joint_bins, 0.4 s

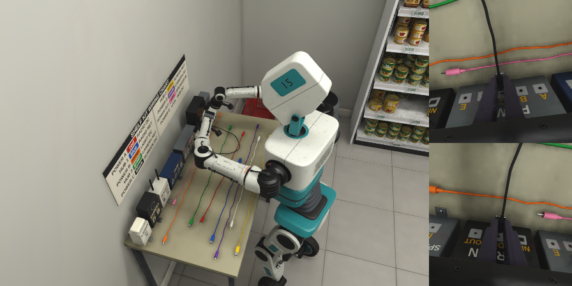R joints 80 19 -80 57 72 -69 18, 683 -127 49, 34 13 -93, -35 94 0, 11. L joints 87 8 -96 66 68 -79 82, 619 53 49, 34 12 -93, -34 94 0, 11. Torso joints 372. Base. Camera -334 969 1431, 46 -52 -72, -79 -61 -6

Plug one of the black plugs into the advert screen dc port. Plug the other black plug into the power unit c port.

129 114 130 103 130 130 116 0 127 125 130 113 129 131 117 0 128 128 128 128
